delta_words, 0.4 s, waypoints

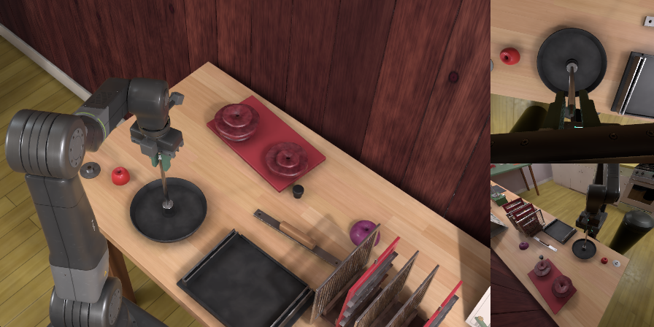R -195 1203 934, 0 100 0, 90 0 -44, 19. Base. Camera 1420, 0 79 61, 100 0 0

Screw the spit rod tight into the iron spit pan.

R down 1 away 1 tipaway 0 close 19
